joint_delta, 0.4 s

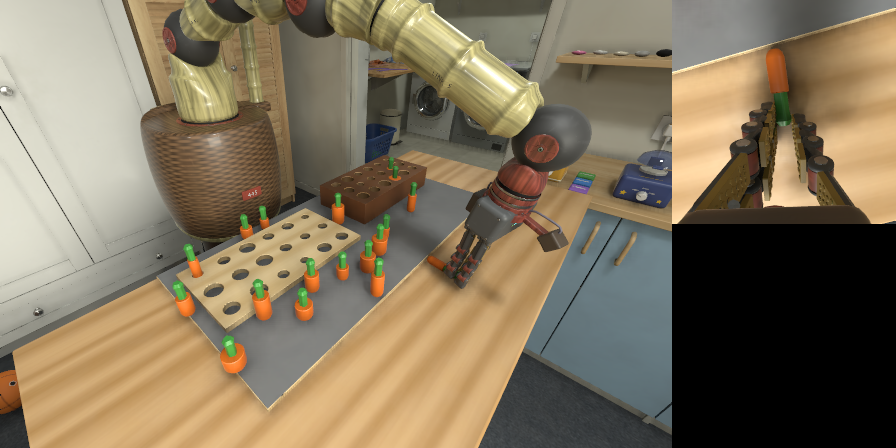R joints -7 66 19 32 4 74 -165, 786 111 25, -22 4 -98, 17 99 0, 15. Torso joints 265. Camera 933 -354 419, -61 57 -55, 69 72 -2

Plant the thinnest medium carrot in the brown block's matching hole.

R497413549562499445516485
